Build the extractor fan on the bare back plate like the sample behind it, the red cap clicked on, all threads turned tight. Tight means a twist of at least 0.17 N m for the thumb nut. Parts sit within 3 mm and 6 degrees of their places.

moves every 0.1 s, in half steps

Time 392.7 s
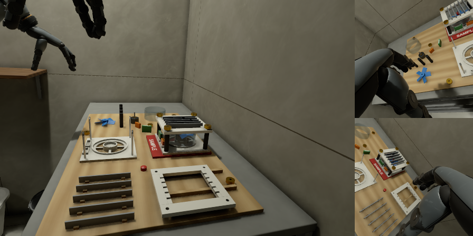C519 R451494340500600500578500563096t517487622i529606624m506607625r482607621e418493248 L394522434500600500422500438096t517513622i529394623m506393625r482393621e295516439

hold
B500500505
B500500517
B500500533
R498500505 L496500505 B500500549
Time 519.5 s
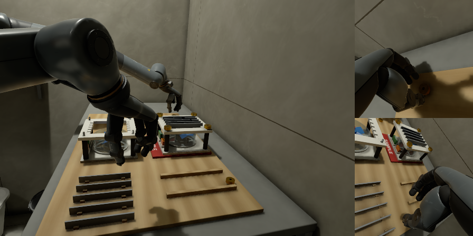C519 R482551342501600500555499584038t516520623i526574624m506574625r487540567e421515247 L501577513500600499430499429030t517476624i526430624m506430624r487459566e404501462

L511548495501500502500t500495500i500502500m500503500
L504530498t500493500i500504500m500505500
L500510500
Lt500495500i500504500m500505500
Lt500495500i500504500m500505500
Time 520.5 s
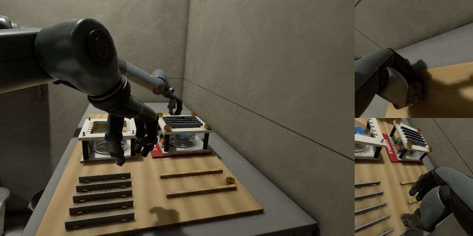C519 R482551342500600500555499584038t516519623i526574624m506574625r487540567e421515247 L502583513499600500430499429017t517469623i525435624m506436624r487459565e407508457

Lm500508497r500500497
L499496498t501485496r500500497
L496476493
L493456486500504500500t501486496r500500497
L481448467500514500500t501485495i499508498r500500497e455416552
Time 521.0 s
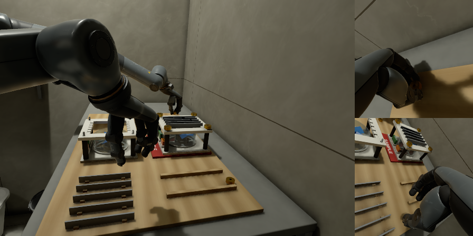C519 R482551342500600500555499584038t516519623i526574624m506574625r487540567e421515247 L501577510499600500428499431016t517468623i525435624m506436624r487459560e404502462

L470450446500522500500t501484495m500509497
R499500498 L460456431500528500500r500499497
L456460419498532501500
L454464411497536499500m500509496
L453468407498536501500
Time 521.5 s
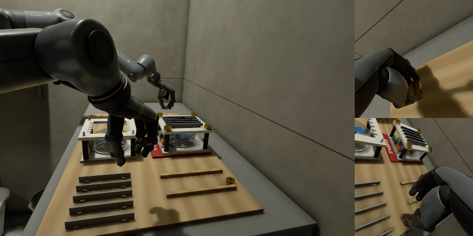C519 R482551342500600500555499584038t516520623i526574624m506574625r487540567e421515247 L490566489500600500411500454015t517467623i525435624m506436624r487458557e386483474

L450470407498536501500e444464518
Re501496497 L453472407498536501500e450468512
L452476406498536501500e454476510
L452478406500536500500
L450480407501536502500
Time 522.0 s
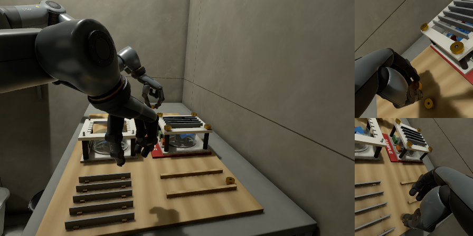C519 R482551342500600500555499584038t516520623i526574624m506574625r487540567e421514247 L476559463500600500401500486015t517468623i525435624m506436624r487458557e372475478

L449482405499536503500
L451484404498536501500
L452486406500536500500
L454490411500532500500
L459496420498528501500e495492498
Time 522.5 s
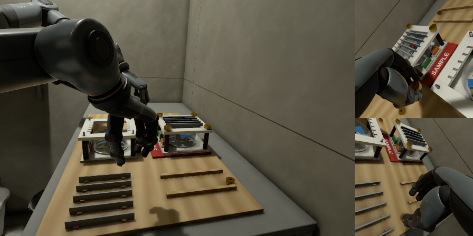C519 R482551342500600500555499584038t516520623i526574624m506574625r487540567e421514247 L464555440500600501401500515015t517468623i525435624m506436624r487458557e364473479

L470502441499520503500
L485508472
L495510491
L499506498
hold
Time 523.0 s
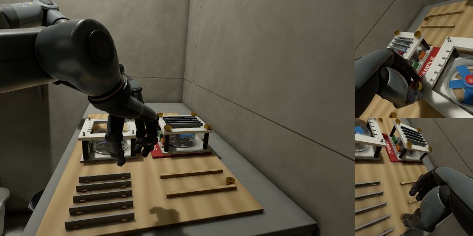C519 R482551342500600500555499584038t516520623i526574624m506574625r487540567e421514247 L460556431499600500403499523015t517468623i525435624m506436624r487458557e364473479

hold
L500500500
L503504501
L504508503
L501508502
L501508502
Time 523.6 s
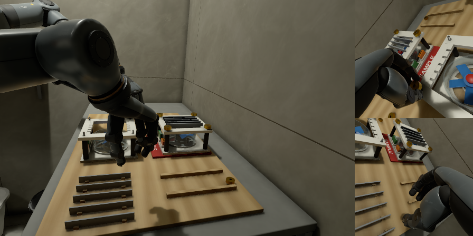C519 R482551342500600500555499584038t516520623i526574624m506574625r487540567e421514247 L460558432499600500403499523015t517468623i525435624m506436624r487458557e365473479

L500508500
L500508500
L500508500
L500508500
L500510500
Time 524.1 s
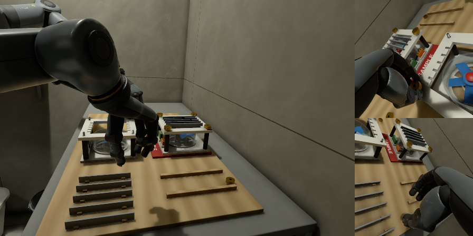C519 R482551342500600500555499584038t516520623i526574624m506574625r487540567e421514247 L461560432499600500403499523015t517468623i525435624m506437624r487458557e366474479

L500508500
L500504500
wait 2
L500504500t501491498i500504499m500504499r500499500
Lt500499500i500500501m500501500r500500501
Lt500501500i500499500m500499500r500501500
Lt500501500i500498500m500498500r500501500
Lt500502500i500498500m500497500
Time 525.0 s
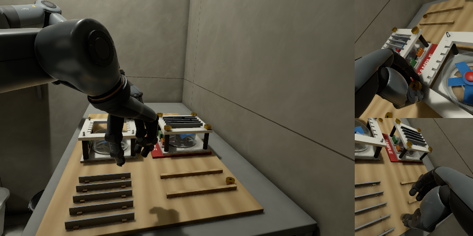C519 R482551342500600500555499584038t516520623i526574624m506574625r487540567e421514247 L461561432499600500403499523019t517470624i525434625m506435624r487459557e366475479

L500500500t500502500i500497500m500497500
L500492500t500504500i500496500m500496500
L500484500t500504500i500497500m500498500r500500501
L499474498i500499500r500501505
L499464498i500501500
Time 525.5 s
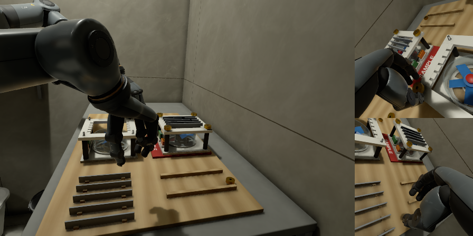C519 R482551342500600500555499584038t516520623i526574624m506574625r487540567e421514247 L461557432499600500403499523027t517475624i526430625m506432624r487459560e365474479

L500462500r500501506
L501468502t500501500r500500505
L500482500m500499500r500500504
hold
hold
Lr500500501
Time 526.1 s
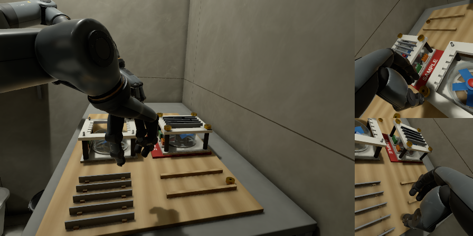C519 R482551342500600500555499584038t516520623i526574624m506574625r487540567e421514247 L461552432499600500403499523028t517475624i526431625m506431624r487460566e363472479

B499500500
B491500500
B477500500
B462500500
B451500500
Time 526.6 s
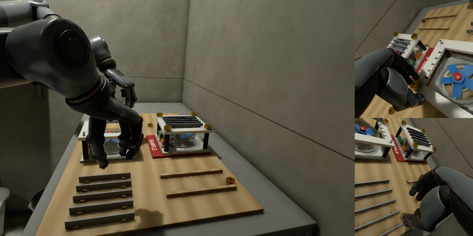C519 R471551339500600500555500584038t516520623i526574624m506574625r487540567e412514244 L450552429498600500403499523028t517475624i526431625m506431624r487460567e354472476

B447500500
B450500500
B457500500
B470500500
B486500500
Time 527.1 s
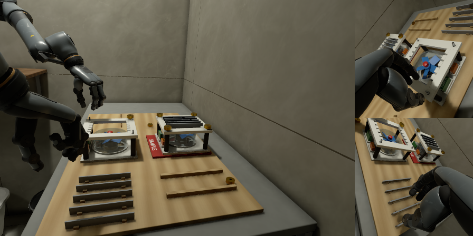C519 R448550333501600501555499584038t516520623i526574624m506574625r487540567e388514237 L426551422500600500403499523028t517475624i526431625m506431624r487460567e330472470

hold
hold
hold
hold
hold
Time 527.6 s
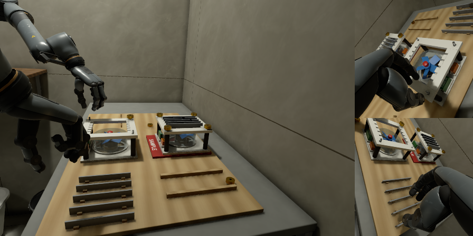C519 R449551333500600500555499584038t516520623i526574624m506574625r487540567e388514237 L427552422499600500403499523028t517475624i526431625m506431624r487460567e330472470

L513496516500498500500t500501500i500499500m500499500
L534496536500494500500
L552500557500488500500
L561506570500482500500
L566510576500478500500
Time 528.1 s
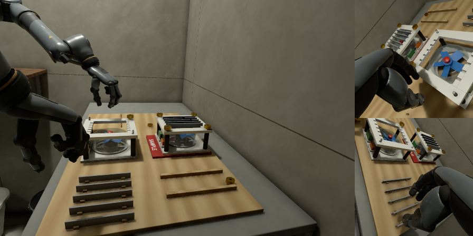C519 R449551333500600500555499584038t516520623i526574624m506574625r487540567e388514237 L439552436499600500401499513030t517476624i526430625m506430624r487460567e335472469

L569512577499478498500e544504489
L569516577501478497500
L570518579502476499500
L569524577500476500500
L568526575501478497500
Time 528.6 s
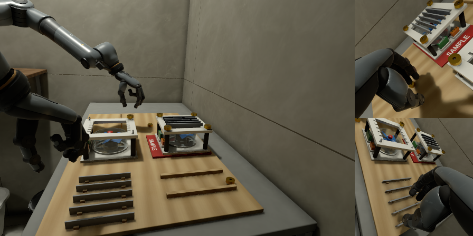C519 R449551333501600500555499584038t516520623i526574624m506574625r487540567e388514237 L458558457499600499400499491030t517476624i526430625m506430624r487460567e349476465

L565530575501478497500e560530476
L561538572501476497500e563534470
L553546560502480499500e559546470
L542548546502484499500e547550474
L523540527
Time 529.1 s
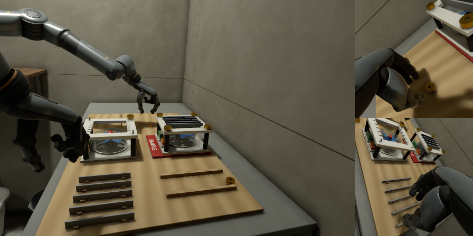C519 R449551333500600500555499584038t516520623i526574624m506574625r487540567e388514237 L472569473499600499404499474030t517476624i526430625m506430624r487460567e365487457

L507526510
L501510502
hold
hold
hold
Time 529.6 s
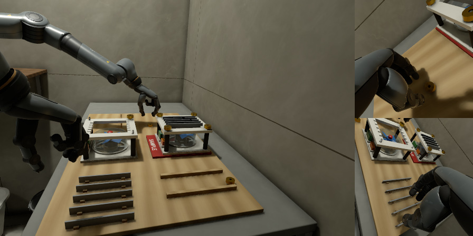C519 R449551333500600500555499584038t516520623i526574624m506574625r487540567e388514237 L473571474500600500404500473030t517476624i526430625m506430624r487460567e366489457

L509520491500498500500
L518540482
L516552483
L511548490t500496500i500503500m500502500
L503532496t500494500i500505500m500504500
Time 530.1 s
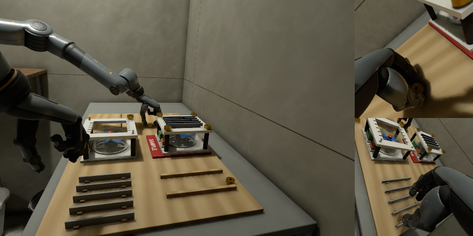C519 R449551333500600500555499584038t516520623i526574624m506574625r487540567e388514237 L476581471500600500404499473029t517476624i526431625m506430624r487460567e371496453

L500512500t500494500i500505500m500504500
Lt500494500i499505500m500504500
Lt500494499i499505500m500504500
Lt500494500i499505500m500504501
L500502500t500498499i500501500m500499500
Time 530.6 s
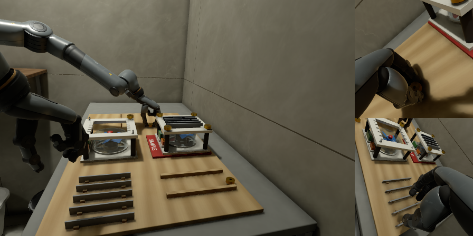C519 R449551333500600500555499584038t516520623i526574624m506574625r487540567e388514237 L476583471500600500404500473018t516471624i525438625m506436625r487460567e371497452

Lt501491498i500503499m500502499r500500499
Lt502484495i500506497m500505497r500500497
Lt502480493i499510496m500509496
Li499509497r500500497
L500496500i499510497r500500497
